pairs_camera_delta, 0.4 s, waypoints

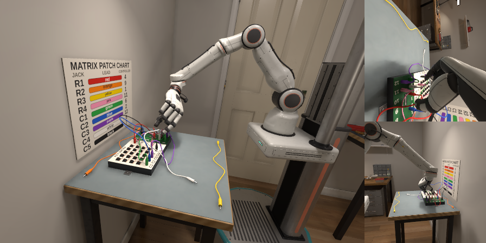R -104 27 814, -62 78 -4, 48 34 -81, 48, tips 21 18 177, 21 113 178, 9 62 106, -14 57 94, -30 56 84. Base. Camera 413, 9 -94 -34

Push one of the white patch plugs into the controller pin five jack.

position x=+3 y=-2 z=+2 rotation rx=+4.2 ry=+3.1 rz=-7.3 grip=-1 thumb thumb_x=+0 thumb_y=+1 thumb_z=+0 index index_x=+0 index_y=+0 index_z=+0 middle middle_x=+0 middle_y=-1 middle_z=-1 ring ring_x=+0 ring_y=+0 ring_z=-1 little little_x=+0 little_y=+1 little_z=-1 | base forward=+0 left=+0 turn_left=+0.0
